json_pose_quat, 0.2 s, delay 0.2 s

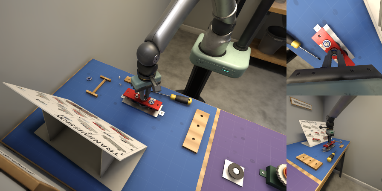R 576 -186 935, 0 0 -100, 81 -58 0, 15. Camera 977 -17 1496, -56 -25 -79, -45 89 5
{"arm": {"position": [0.576, -0.186, 0.935], "rotation": [0.002, 0.890, 0.457, 0.001], "gripper": 0.015}}

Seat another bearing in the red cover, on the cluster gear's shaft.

{"arm": {"position": [0.575, -0.187, 0.914], "rotation": [0.000, 0.890, 0.457, 0.000]}}
